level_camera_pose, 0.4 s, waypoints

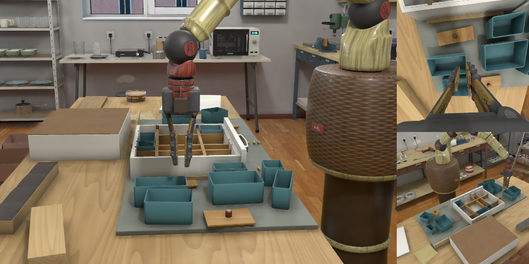R -42 375 1117, 0 100 1, 100 0 2, 16. Base. Camera 509, 0 27 96, 100 0 0
R489594529500600501600500502016 B500500500

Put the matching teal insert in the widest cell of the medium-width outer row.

R497600505500600500600500501016
